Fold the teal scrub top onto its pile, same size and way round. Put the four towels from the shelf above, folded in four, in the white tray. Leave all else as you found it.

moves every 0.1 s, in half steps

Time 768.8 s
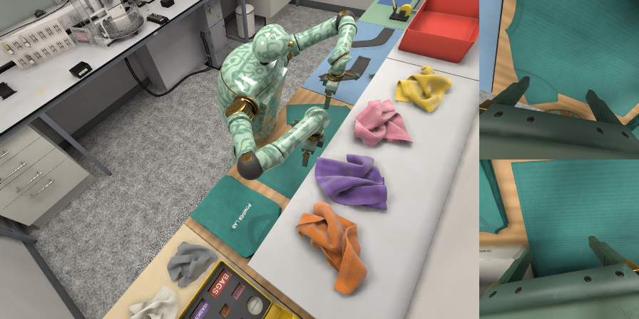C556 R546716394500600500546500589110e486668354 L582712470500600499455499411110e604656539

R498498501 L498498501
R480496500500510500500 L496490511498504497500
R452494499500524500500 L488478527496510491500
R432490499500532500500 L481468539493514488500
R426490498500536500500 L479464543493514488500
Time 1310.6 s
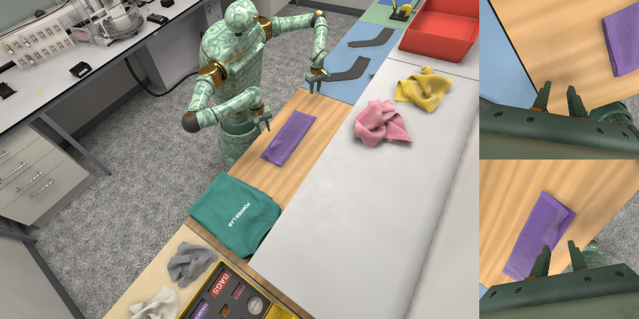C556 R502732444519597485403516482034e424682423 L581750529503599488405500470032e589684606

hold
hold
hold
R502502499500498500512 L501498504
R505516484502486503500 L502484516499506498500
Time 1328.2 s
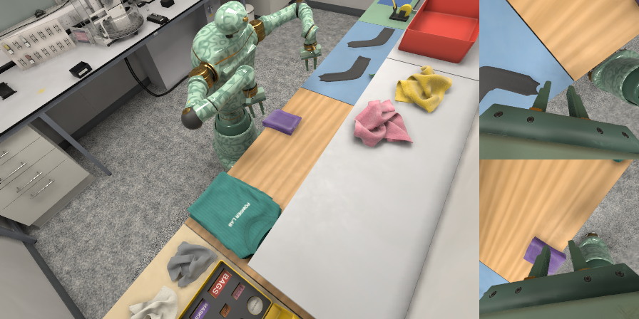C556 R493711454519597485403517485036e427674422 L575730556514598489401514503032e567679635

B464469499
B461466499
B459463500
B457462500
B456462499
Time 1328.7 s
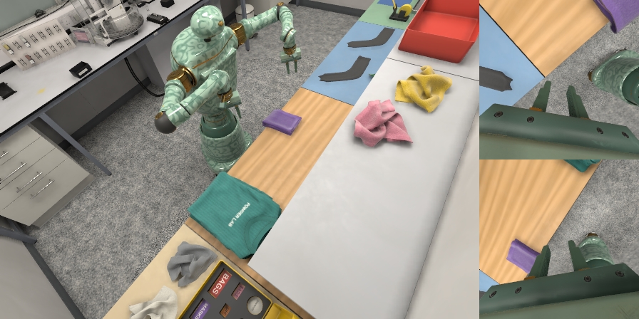C556 R464711451520597486403517485036e399674419 L547729554514598489401514503032e540679632

B457463499
B459464500
B461466500
B464469500
B469472500
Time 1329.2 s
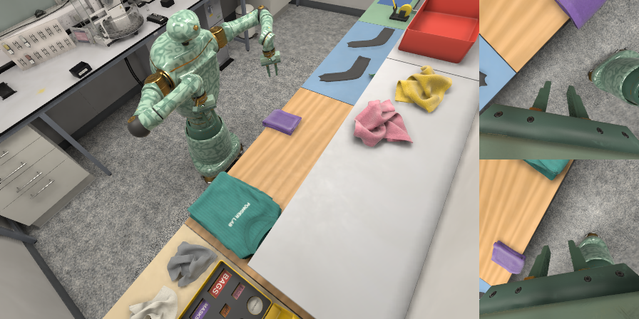C556 R439711449520597486403517485036e371674417 L521729552514598489401514503032e511679630

B474477500
B479482499
B485487499
B491492500
R503500500
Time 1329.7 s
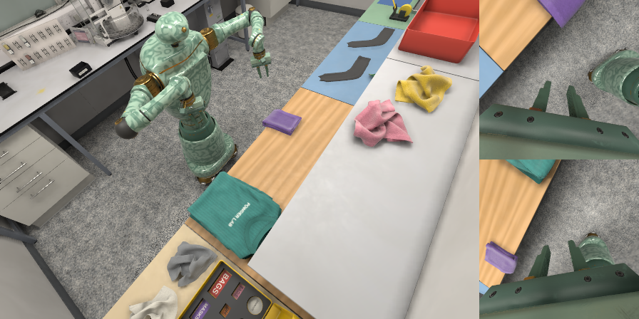C556 R425711448520597485403518485036e357674416 L508729551514598489401515503032e498679629

hold
hold
hold
hold
L497514482495506486540
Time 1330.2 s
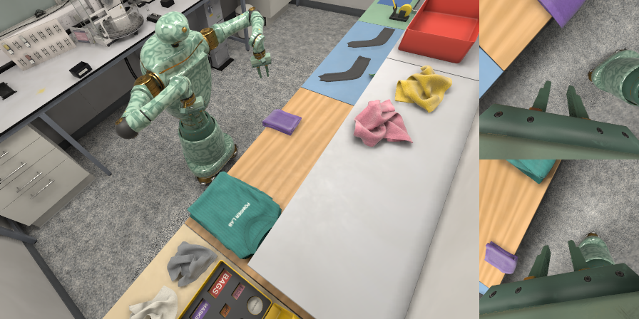C556 R426711448520597485403517485036e357674416 L508729551514598489401514503032e498679629

L495528466489512476540
L491534457487516470540
L489532456486516468511
L491532457486518468500
L491532457484518469500
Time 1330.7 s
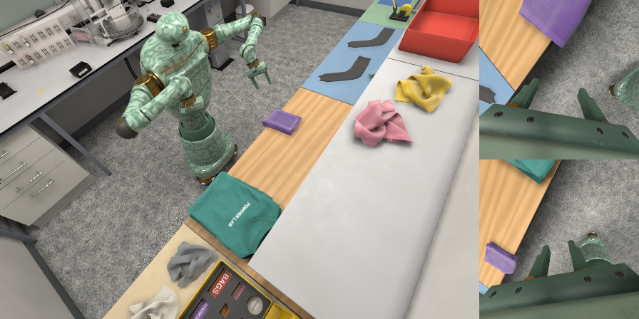C556 R426711448520597485403517485036e357674416 L506739539539589474411543514075e501683624

L488532457484516469500
L488530457486516468500
L489530456486516468500
L492532456488514467500
L492532456491512467500
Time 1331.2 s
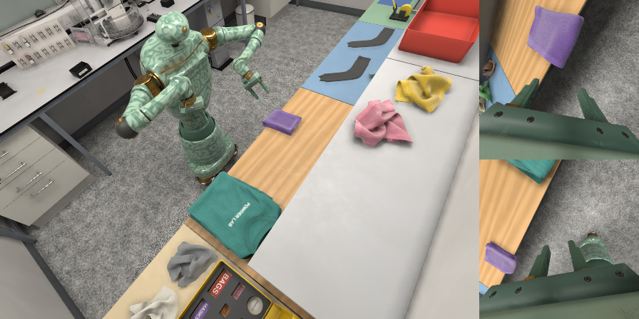C556 R426711448520597485403517485036e357674416 L504747528558571459429568518075e504694615

L494530455492512466500
L494530455494512465500e504548442
L492532456494512465500e500548440
L492532456494510465500e497550442
L491532454494510465500
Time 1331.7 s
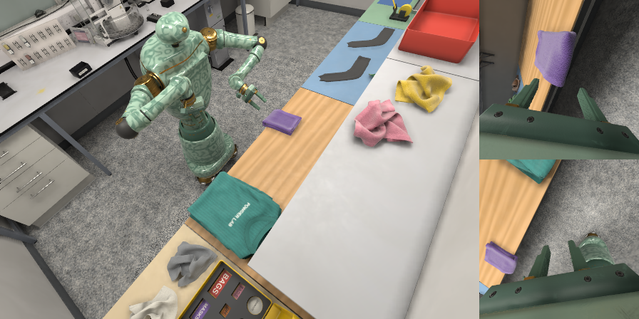C556 R426711448520597485403517485036e357674416 L503756515572547449456588520075e504707600

L491530454494512465500
L490528460495510466500
L494516475496506478500
hold
L498500501
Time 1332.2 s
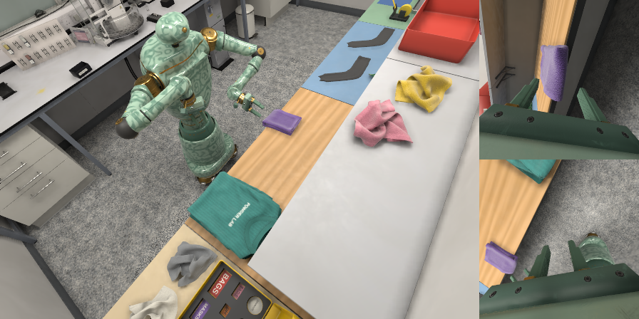C556 R426711448520597485403517485036e357674416 L501761508576531443476595518075e502716591

hold
L502500499500500500504
L513506490496500495500
L524512485493500490500
L528512481492502489500e500500483
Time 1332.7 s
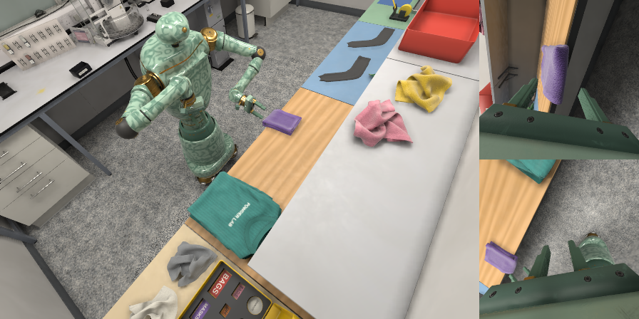C556 R426711448520597485403517485036e357674416 L504762507577527443479596516079e501717590

L530508480493502490500e500496480
L533504478495500494500e501494482
L532504476496500495500e501494482
L532502476496500495500e501494482
L529500478496500495500e501494484
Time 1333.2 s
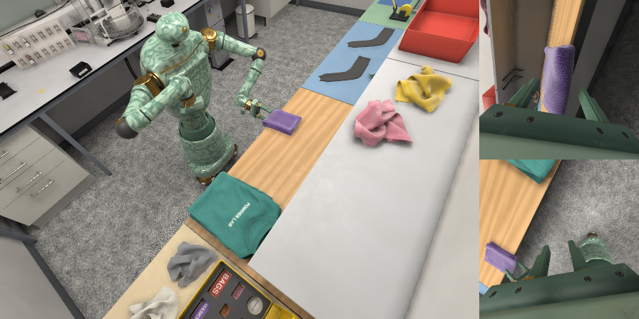C556 R426711448520597485403517485036e357674416 L513764500579518441486598511079e502715585

L518500487
hold
hold
hold
L498498501500500500460
L498498501500500500460
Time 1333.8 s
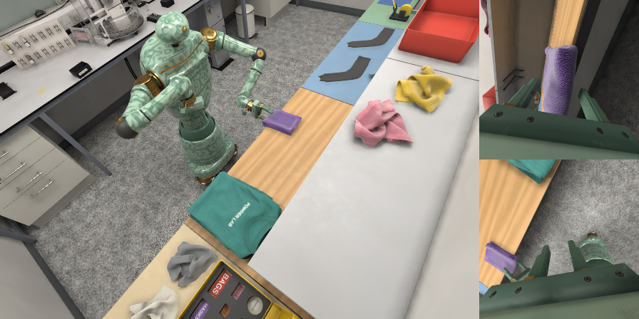C556 R426711448520597485403517485036e357674416 L515764499579517441486599510079e502715583

L501498502500500500460
L501500502500500500460
L500500500500500500460
hold
L498500501
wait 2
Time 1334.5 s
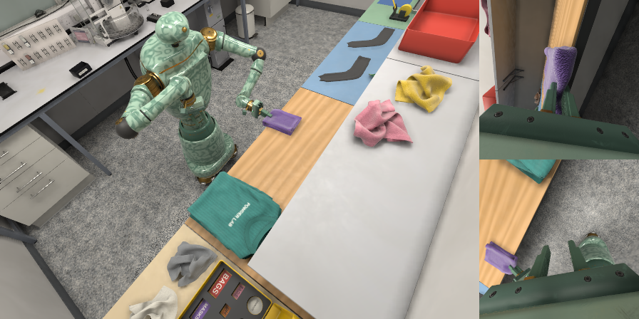C556 R426711448520597485403517485036e357674416 L515764499579517441486599510011e502715584

hold
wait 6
L506472495506500508500
L514442489513500518500
L515426486516500521500e525424506
L510428487516500521500e521424502
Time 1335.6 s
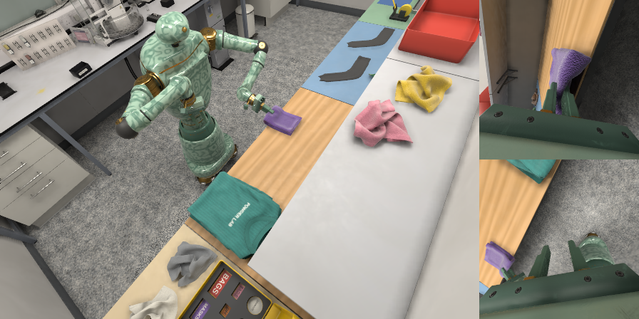C556 R426711448520597485403517485036e357674416 L517753497576531443475595519010e505705585

L504428489516500521500e515432504
L500428493516500521500e512434506
L498426494514500519500e508432504
L496426495514500519500e505430504
L496426495516500521500
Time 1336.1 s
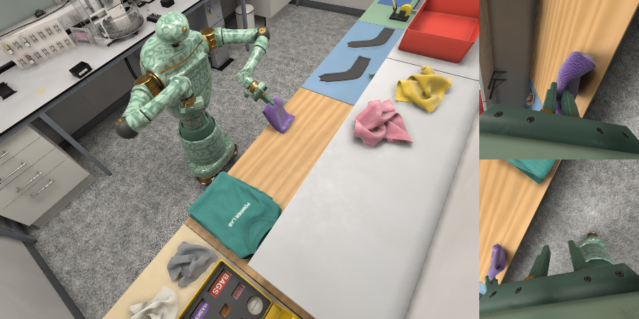C556 R426711448520597485403517485036e357674416 L517735495569550448460587530010e508687586

L494428495516498521500
L481430502515498516500
L467434509511500512500
L459438515507500510500
L453440517507500510500
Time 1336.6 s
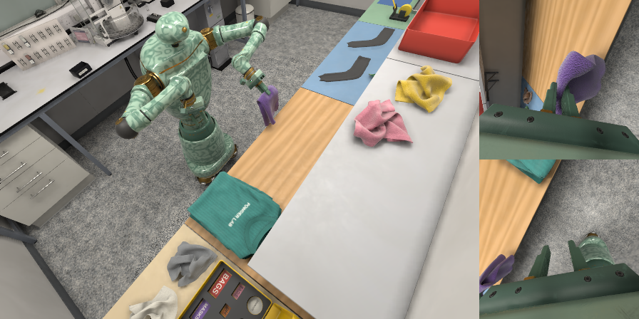C556 R426711448520597485403517485036e357674416 L510716497561565454448576539010e507672586

L452442519507500510500
L450440517506500508500
L452440516506498508500
L453440517506498508500e479436498
L452442519506500508500
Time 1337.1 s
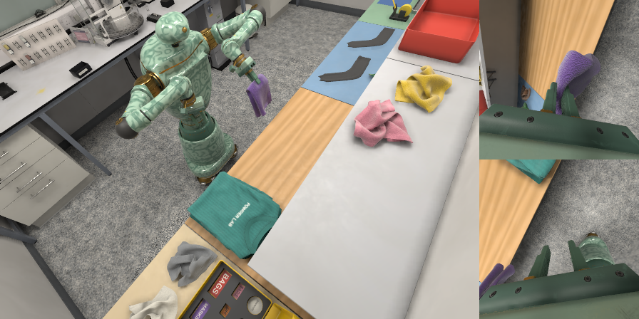C556 R426711448519597485403517485036e357674416 L497700501556571458443570543010e503657586

L453444517506500508500
L470464510505500506500
hold
hold
hold
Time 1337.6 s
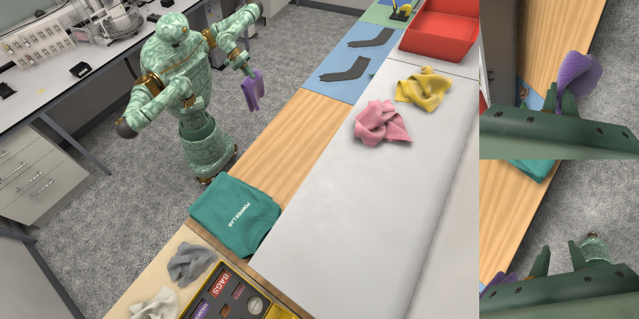C556 R426711448519597485403517485036e357674416 L492694503553574460440567545010e500650587

hold
hold
hold
hold
hold
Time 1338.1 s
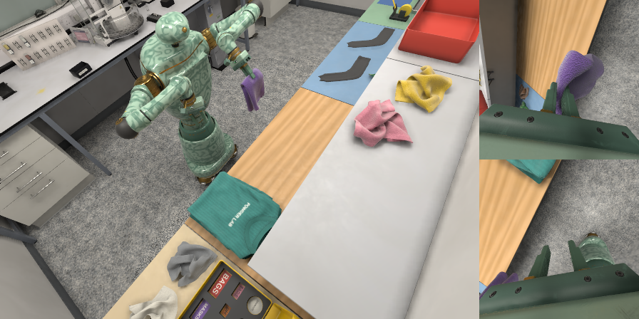C556 R426711448520597485403517485036e357674416 L492694503553574460441567545010e500650587

hold
hold
hold
hold
hold
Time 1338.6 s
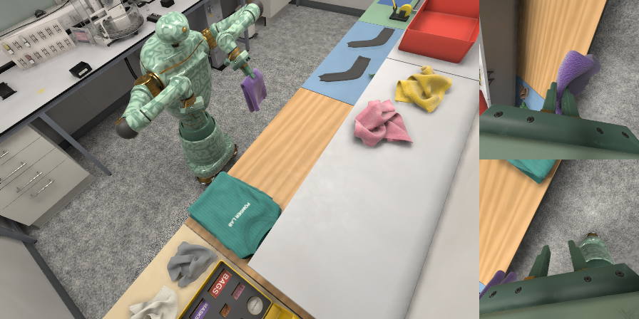C556 R426711448520597485403517485036e357674416 L492694503554574460441567545010e500650587

hold
hold
hold
hold
hold
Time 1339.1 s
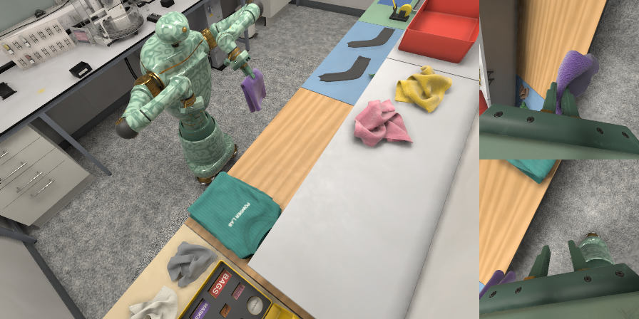C556 R426711448520597485403517485036e357674416 L492694503554574460441567544010e500650587

hold
hold
hold
hold
hold
